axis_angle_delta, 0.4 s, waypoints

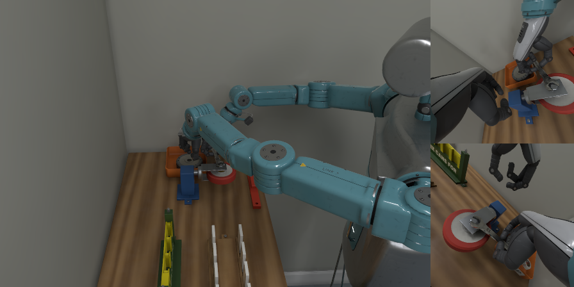R 598 -209 981, -10 7 -99, 85 53 -5, 2, tips 18 34 106, 19 58 109, 6 45 63. L 639 -87 1047, 0 0 -100, -75 66 0, 4, tips 17 -33 106, 18 -61 108, 6 -43 74. Base. Camera 245 847 1745, 27 -80 -54, -95 -32 0

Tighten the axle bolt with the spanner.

right position: -0.3 0.1 0.0; rotation: 0.41 0.05 -0.91 0.3; gripper: 0.1; thumb: 0.1 0.3 -0.1; index: 0.1 -0.4 -0.3; middle: 0.0 0.0 0.0
left position: -0.1 0.0 0.0; gripper: 0.4; thumb: 0.0 0.0 0.0; index: 0.0 0.1 -0.1; middle: 0.1 0.0 -0.1
base: 0.0 0.0 0.1
